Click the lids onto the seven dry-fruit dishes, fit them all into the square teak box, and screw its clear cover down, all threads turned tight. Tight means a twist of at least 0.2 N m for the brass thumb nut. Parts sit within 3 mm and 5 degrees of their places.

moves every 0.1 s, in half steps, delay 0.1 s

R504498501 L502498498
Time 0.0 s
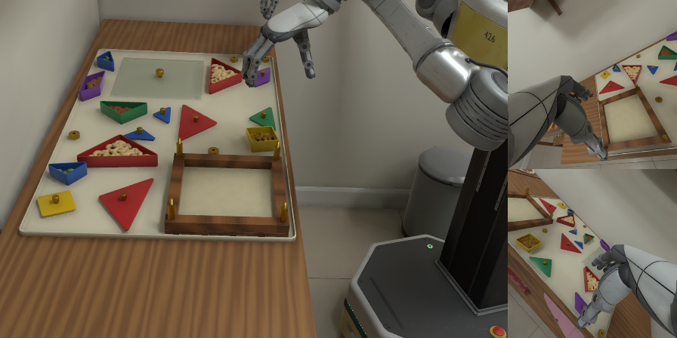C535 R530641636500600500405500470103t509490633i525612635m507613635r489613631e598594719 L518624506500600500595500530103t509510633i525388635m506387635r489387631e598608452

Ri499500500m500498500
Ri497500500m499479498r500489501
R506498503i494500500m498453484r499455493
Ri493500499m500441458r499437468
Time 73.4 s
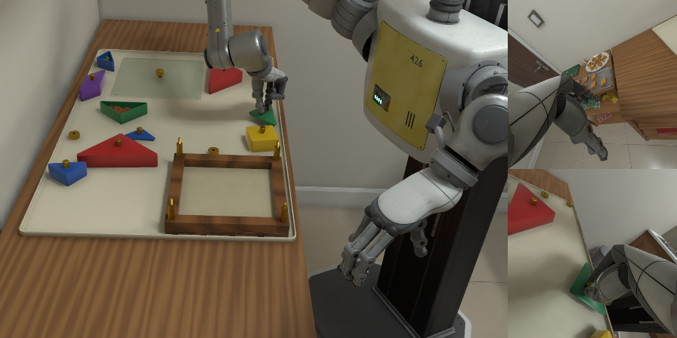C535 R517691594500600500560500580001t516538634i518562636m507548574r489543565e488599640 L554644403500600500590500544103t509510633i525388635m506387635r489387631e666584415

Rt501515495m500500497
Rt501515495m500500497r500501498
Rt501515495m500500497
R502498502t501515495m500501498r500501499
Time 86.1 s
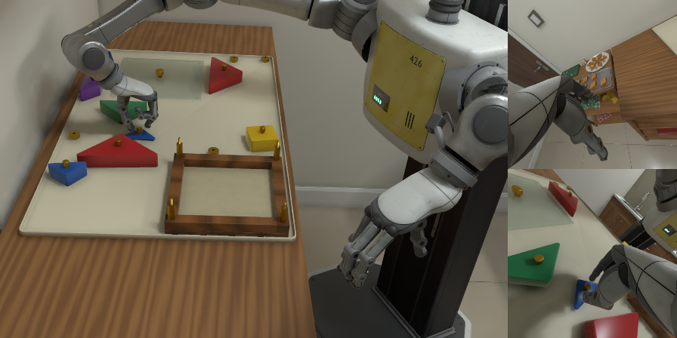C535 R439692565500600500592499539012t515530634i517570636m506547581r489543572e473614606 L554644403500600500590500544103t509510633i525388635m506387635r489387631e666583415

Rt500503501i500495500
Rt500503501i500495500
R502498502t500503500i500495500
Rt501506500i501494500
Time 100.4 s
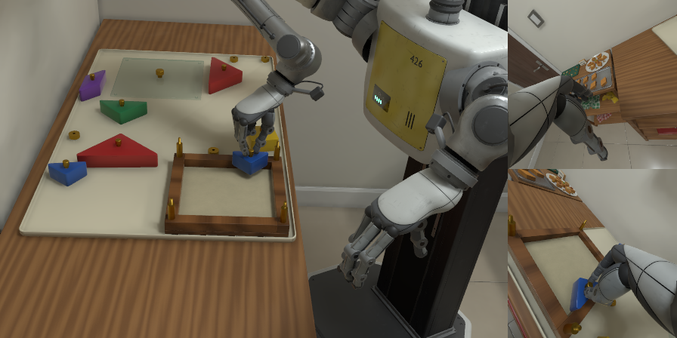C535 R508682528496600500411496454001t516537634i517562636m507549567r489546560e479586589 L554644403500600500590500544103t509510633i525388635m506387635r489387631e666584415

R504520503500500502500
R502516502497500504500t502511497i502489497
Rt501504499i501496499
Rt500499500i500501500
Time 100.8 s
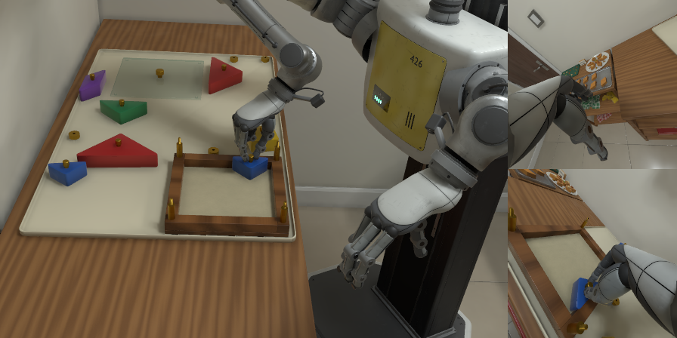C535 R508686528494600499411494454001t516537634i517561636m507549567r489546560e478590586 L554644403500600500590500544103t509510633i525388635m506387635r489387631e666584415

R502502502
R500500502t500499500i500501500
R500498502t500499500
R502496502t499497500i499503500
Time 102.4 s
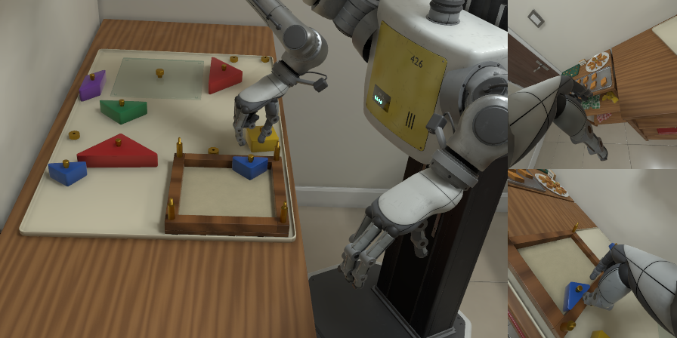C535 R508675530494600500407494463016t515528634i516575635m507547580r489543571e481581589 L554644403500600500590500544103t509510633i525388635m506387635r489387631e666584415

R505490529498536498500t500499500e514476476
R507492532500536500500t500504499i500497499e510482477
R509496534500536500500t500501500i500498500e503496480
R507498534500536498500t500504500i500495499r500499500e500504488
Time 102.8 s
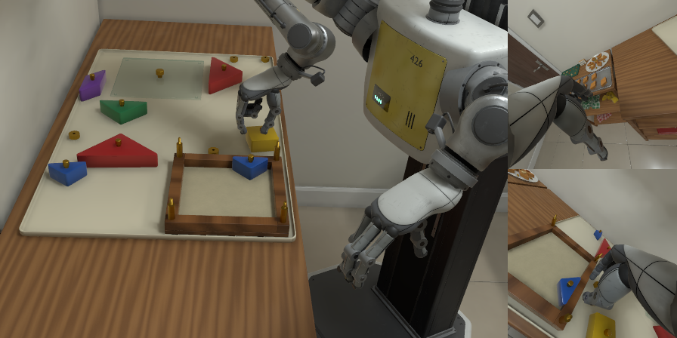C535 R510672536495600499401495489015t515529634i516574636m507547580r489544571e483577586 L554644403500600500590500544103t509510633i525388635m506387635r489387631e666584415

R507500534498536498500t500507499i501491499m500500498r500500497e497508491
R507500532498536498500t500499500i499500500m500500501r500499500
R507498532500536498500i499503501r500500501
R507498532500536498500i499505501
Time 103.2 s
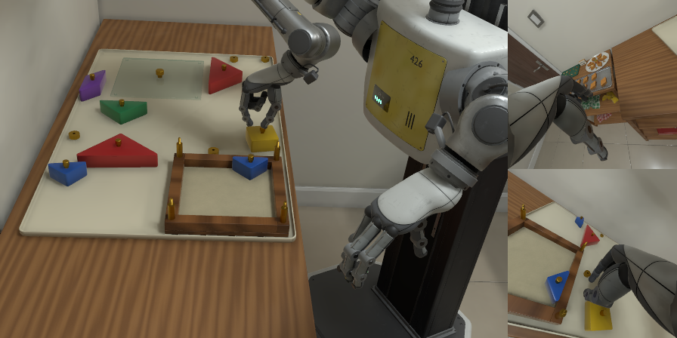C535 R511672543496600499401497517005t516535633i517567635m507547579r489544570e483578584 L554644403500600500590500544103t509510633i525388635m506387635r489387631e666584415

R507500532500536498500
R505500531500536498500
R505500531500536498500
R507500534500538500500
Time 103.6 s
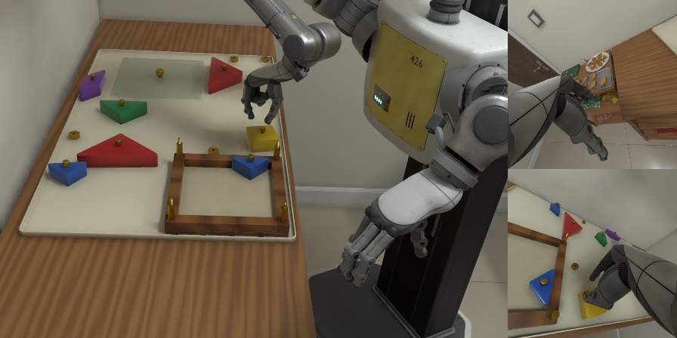C535 R512672550498600500410498543013t515530634i516571636m507547581r489544571e482580585 L554644403500600500590500544103t509510633i525388635m506387635r489387631e666584415

R507502534500536500500
R507504532500536498500e495508515
R507508532500536498500e493510517
R507512532500536498500e491516519
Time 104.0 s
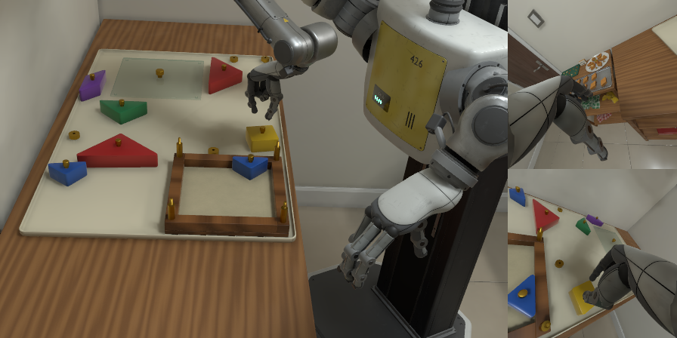C535 R514673556498600500426499567013t515530634i516571636m507547581r489544572e481582587 L554644403500600500590500544103t509510633i525388635m506387635r489387631e666584415

R505516531500534498500e491520521
R506524527500530498500
R505532521500524500500
R504534515500514500500
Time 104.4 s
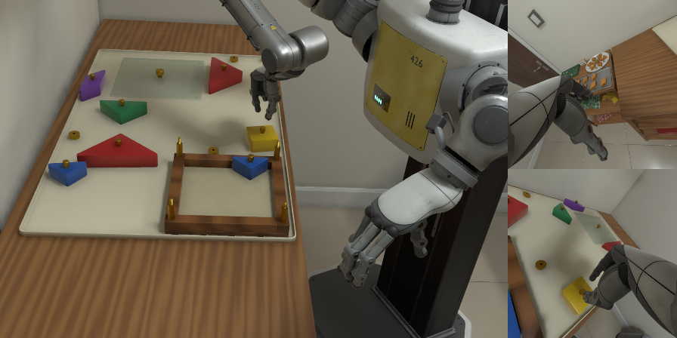C535 R515677562500600500445500583013t515530634i516571636m507547581r489544572e479586591 L554644403500600500590500544103t509510633i525388635m506387635r489387631e666584415

R503528507500506500500
R502516502
hold
hold
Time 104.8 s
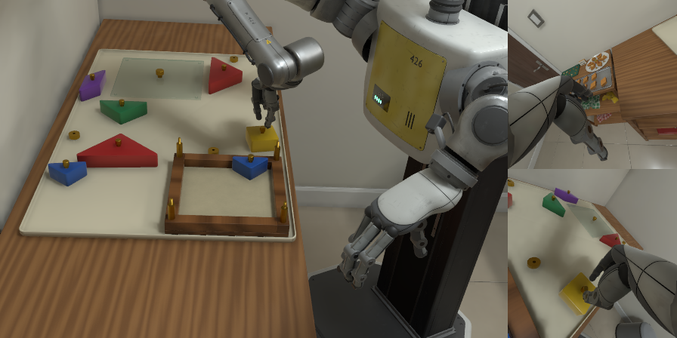C535 R515683564500600500451499587013t515530634i516571636m507547581r489544572e477592590 L554644403500600500590500544103t509510633i525388635m506387635r489387631e666584415

R501498504
R501500504
R502510502
R502520502t500501500i500498500
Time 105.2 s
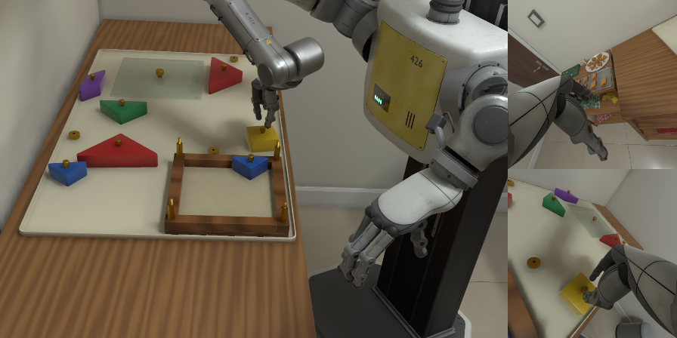C535 R515683564500600500451499587013t515530634i516571636m507547581r489544572e477592590 L554644403500600500590500544103t509510633i525388635m506387635r489387631e666584415

R501524504t501504500i501494500
R501520504
R502512502i501494500
Rt500503501i500494500
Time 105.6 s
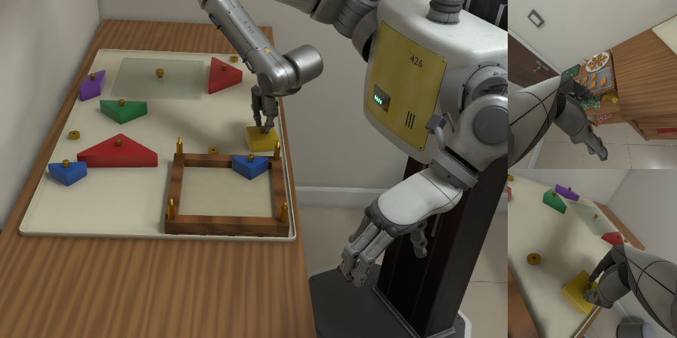C535 R515687564500600500451499587007t516533634i517567636m507547581r489544572e476596588 L554644403500600500590500544103t509510633i525388635m506387635r489387631e666584415

Ri500495500
Rt500504500i500494500
Rt500502499i500497499
Rt500507498i501493497m500500499r500500499
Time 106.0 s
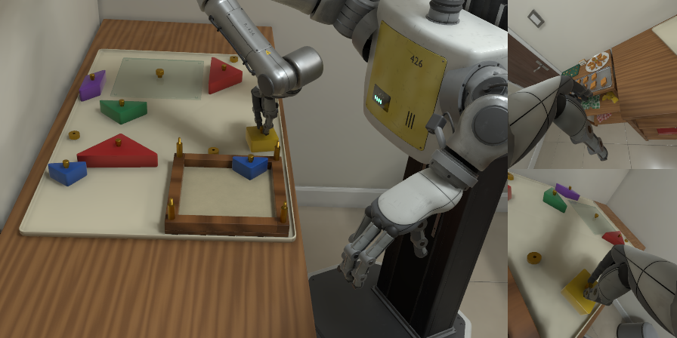C535 R515688564500600500451499587003t516535635i517562636m507547581r489544572e475597588 L554644403500600500590500544103t509510633i525388635m506387635r489387631e666584415

Rt501511496i502489495m500500496r500500497
Rt501515496i502487495
R502494502t501514496m500500496r500500497
R501488504t501513496m500500497r500500497
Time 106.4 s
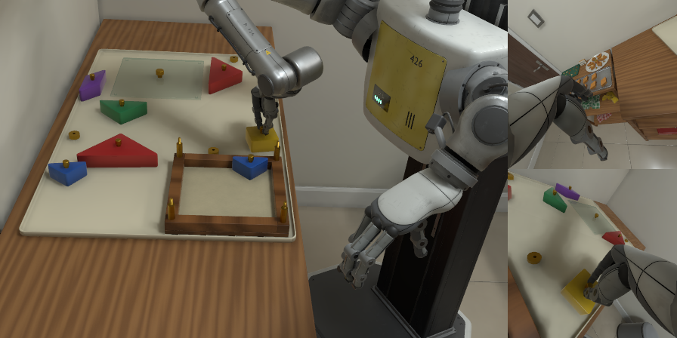C535 R515688564500600500451499587002t516536634i517561635m507547578r489544569e475597588 L554644403500600500590500544103t509510633i525388635m506387635r489387631e666584415

R501482504t501513496m500500497r500500497
R502482502t501511497i502489497m500500497r500500497
R500486500t500507498i501493498m500500497r500501497
Rt500508498i501491497m500500497r500501497
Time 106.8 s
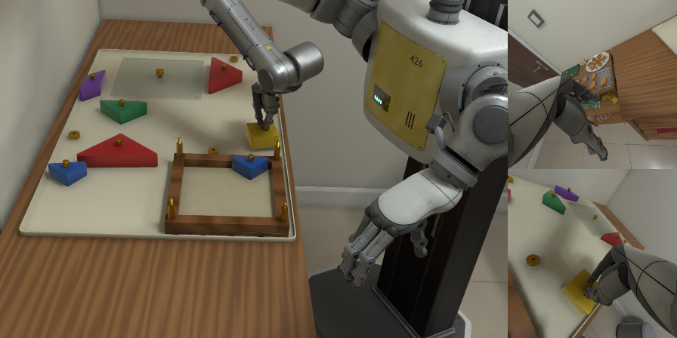C535 R515685564500600500451500587001t516537634i517561636m507547574r489544566e476594589 L554644403500600500590500544103t509510633i525388635m506387635r489387631e666584415

Rt501509497i502489496m500500497r500501497
Rt501511497i502488496m500500497r500501497
Rt501513496i502488496m500500497
Rt501514496i502487495m500501498r500501499
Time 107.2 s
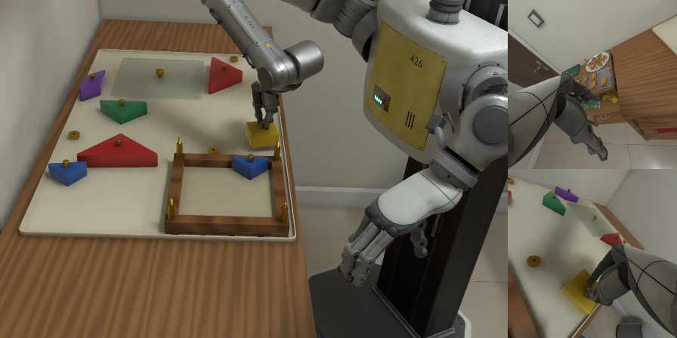C535 R515684564500600500451499587002t516536634i517561636m507547570r489545562e476594589 L554644403500600500590500544103t509510633i525388635m506387635r489387631e666584415

Rt501514496m500501498r500501499
Rt501513496
R502484502t501514496
R500468500t501514496e508468515
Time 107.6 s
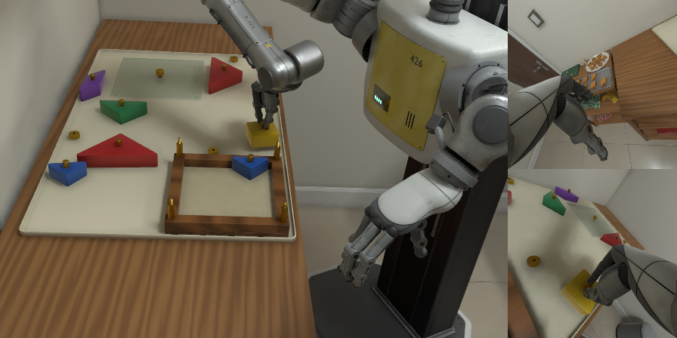C535 R515684564500600500451499587002t516536634i517561635m507548568r489546560e476594589 L554644403500600500590500544103t509510633i525388635m506387635r489387631e666584415

R497452493500496500500t501514496e515456517
R493444483500492500500t501513496e518454515
R484446463500486500500t501513496e515460505
R476454447500480500500t501513496e516466488
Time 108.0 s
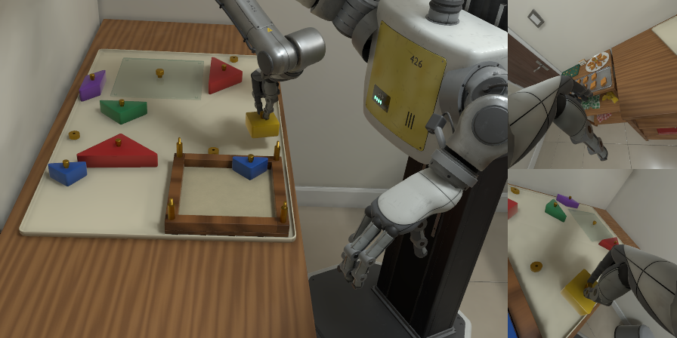C535 R514675562500600501448499586002t516536634i517561635m507548568r489546560e479585592 L554644403500600500590500544103t509510633i525388635m506387635r489387631e666584415

R470468434500474502500t501513496
R468480424500470502500t501513496e515472460
R465488419500468502500t501513496e523466449
R463496417500466502500t501513496e516478450
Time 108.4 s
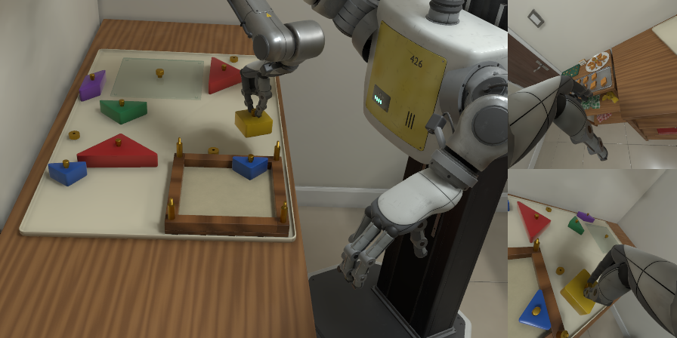C535 R508668548500600501433499574002t516536634i517561635m507548568r489546560e483578587 L554644403500600500590500544103t509510633i525388635m506387635r489387631e666584415

R465502419500468502500t501513496
R466506423500470502500t501513496
R469514432500472502500t501513496
R475520443498476502500t501513496
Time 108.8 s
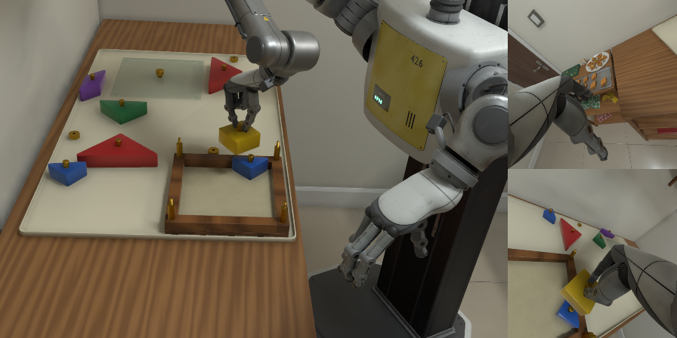C535 R500668529499600503418497557002t516536634i517561635m507548568r489546560e485576576 L554644403500600500590500544103t509510633i525388635m506387635r489387631e666583415

R484524463498484502500t501513496
R494524485t501513496
R498516498t501513496
Rt501514496
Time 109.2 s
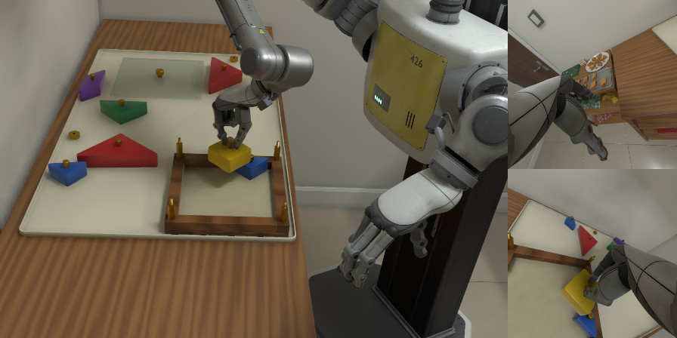C535 R496673520498600503411497546002t516536634i517561635m507548568r489546560e484580571 L554644403500600500590500544103t509510633i525388635m506387635r489387631e666583415

Rt501514496
Rt501513496
R502500502t501513496
R501508504500498500500t501513496
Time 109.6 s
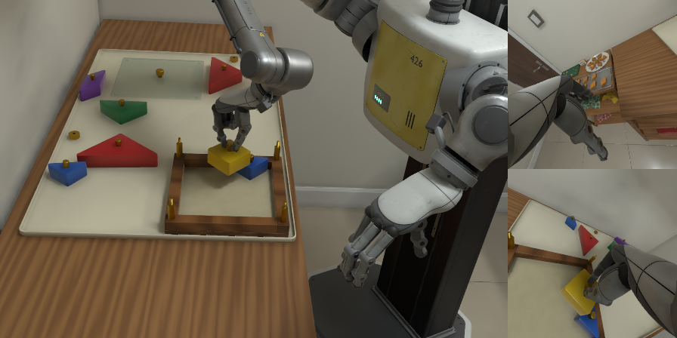C535 R496674520498600502411497546002t516536634i517561635m507548568r489546560e484581570 L554644403500600500590500544103t509510633i525388635m506387635r489387631e666583415

R499516504t501514496
R500524502498498500500t501514496i502488496
R500526502t501514496
R502524502t501513496
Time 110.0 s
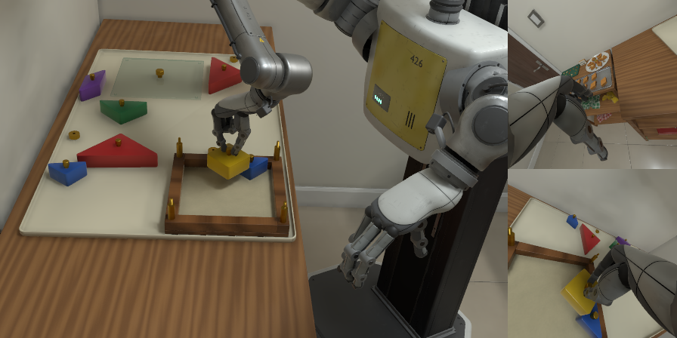C535 R496677520498600502411497545002t516536634i517561635m507548568r489546560e483583570 L554644403500600500590500544103t509510633i525388635m506387635r489387631e666583415

R502522502
R502514502
hold
hold
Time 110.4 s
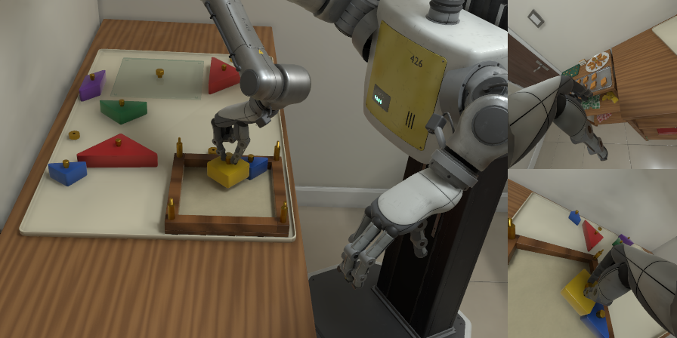C535 R496682520498600501411497545002t516537634i517561636m507548568r489546560e482586568 L554644403500600500590500544103t509510633i525388635m506387635r489387631e666583415

R501504504
R501512504502500500500t501513496i502487495
R500514502t501513496
R500512502t501509497i502490496
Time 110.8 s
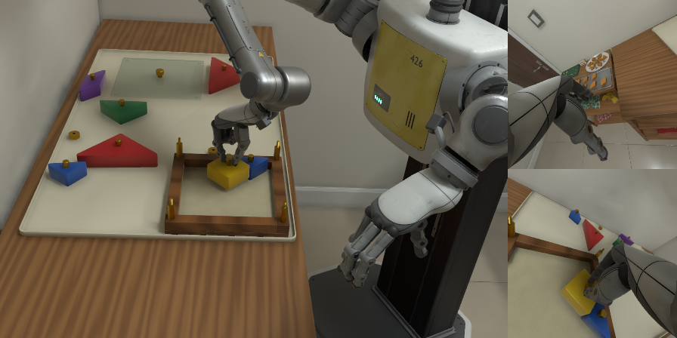C535 R496684520498600502411497545002t516537634i517561636m507548568r489546560e482588567 L554644403500600500590500544103t509510633i525388635m506387635r489387631e666583415

Rt500503499i500497499
R502498502t500499500i500501500
R502496502
R502494502i500501500
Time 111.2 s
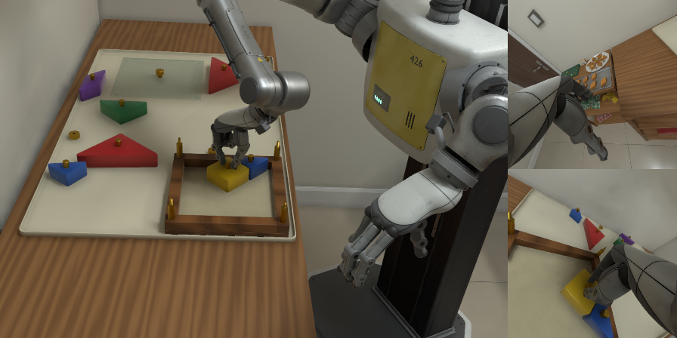C535 R496685520498600502411497545003t516536634i517562636m507548568r489546560e482589566 L554644403500600500590500544103t509510633i525388635m506387635r489387631e666583415

R502494502t500499500i500501500
R502494502t500497500i500503500
Rt499494500i499508500m500499503r500499503
Rt499492500i499510500m500499505r500498506
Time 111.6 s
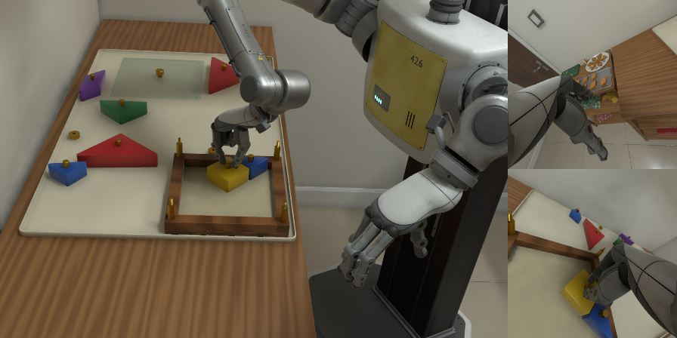C535 R496684520498600502411497545006t516534634i517564636m507548568r489546560e482588567 L554644403500600500590500544103t509510633i525388635m506387635r489387631e666583415

Rm500497506r500498508
Rt500497500m499499507r500498507
Rm499500505r500499505
R500494502m500501505
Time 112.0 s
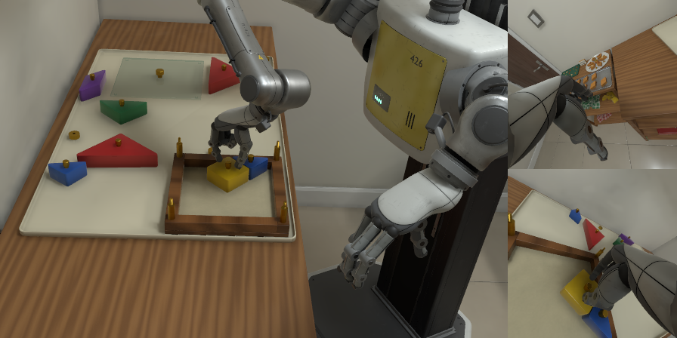C535 R496684520498600502411497545017t515527634i516574636m507546574r489544568e482588567 L554644403500600500590500544103t509510633i525388635m506387635r489387631e666583415

R500478502m500501504r500500502e508482503
R497462508
R487456518500502500500
R472458532t501503500i500497500
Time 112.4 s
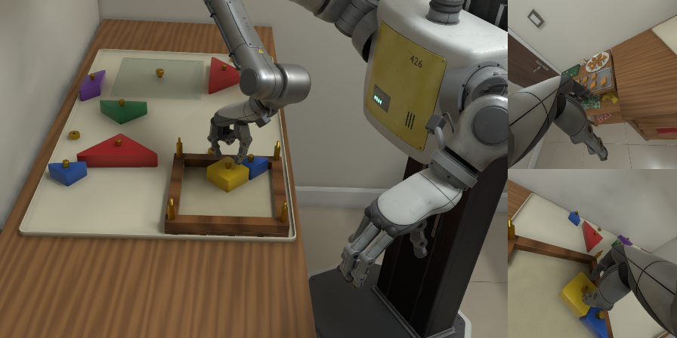C535 R495680521498600502411497545018t515527634i516575636m507547580r489543571e483584569 L554644403500600500590500544103t509510633i525388635m506387635r489387631e666584415

R451468549500504500500t500505499i500494499r500500499
R437476565498506500500t500501500i500498500r500501500
R429484572t500501500r500501500
R427490573500504500500i500501500r500500501
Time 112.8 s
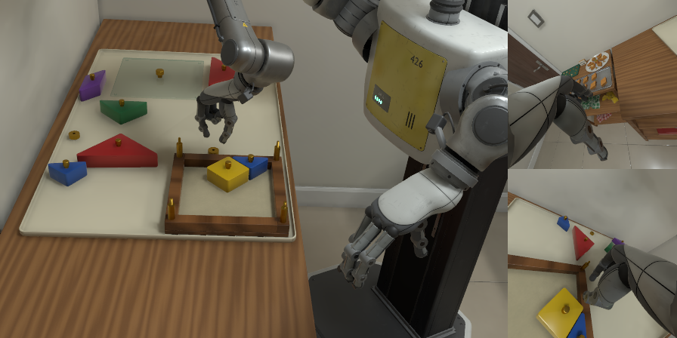C535 R485673530498600502412497548012t515530634i516571635m507547580r489543571e482580585 L554644403500600500590500544103t509510633i525388635m506387635r489387631e666584415

R425492573500506500500e505500592
R423494575500506500500e510502589
R423496576500506500500e512506587
R423498576500506500500e513512581
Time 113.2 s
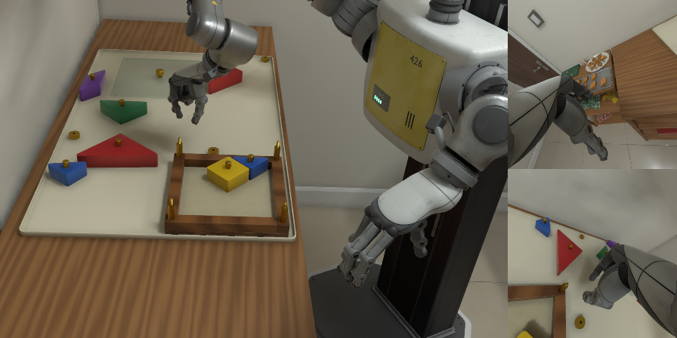C535 R469671546499600502414499551013t515530634i517571635m507547580r489544572e483580607 L554644403500600500590500544103t509510633i525388635m506387635r489387631e666584415

R423500576500506502500e516510578
R425500577498504502500
R427502575500506500500
R428502571500506502500
